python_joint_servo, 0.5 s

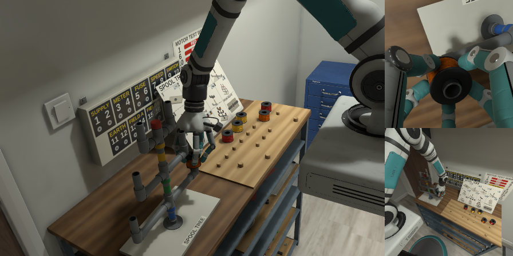R joints 3 38 111 28 37 -50, 539 49 152, -4 29 -96, 92 40 8, 42, tips 0 -30 146, 29 -9 146, 16 24 146, -17 23 146, -29 -10 146. Torso joints 861. Base. Camera 12 757 767, 51 -70 -50, -84 -54 -10
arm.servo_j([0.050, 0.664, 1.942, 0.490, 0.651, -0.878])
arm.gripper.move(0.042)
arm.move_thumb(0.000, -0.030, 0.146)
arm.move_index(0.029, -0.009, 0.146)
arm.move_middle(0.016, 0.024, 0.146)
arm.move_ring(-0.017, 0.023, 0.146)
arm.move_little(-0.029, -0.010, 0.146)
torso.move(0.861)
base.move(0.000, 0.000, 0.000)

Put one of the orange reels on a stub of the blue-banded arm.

arm.servo_j([0.048, 0.666, 1.942, 0.492, 0.649, -0.879])
arm.gripper.move(0.046)
arm.move_thumb(0.000, -0.032, 0.147)
arm.move_index(0.030, -0.009, 0.146)
arm.move_middle(0.018, 0.025, 0.146)
arm.move_ring(-0.018, 0.025, 0.146)
arm.move_little(-0.030, -0.009, 0.146)
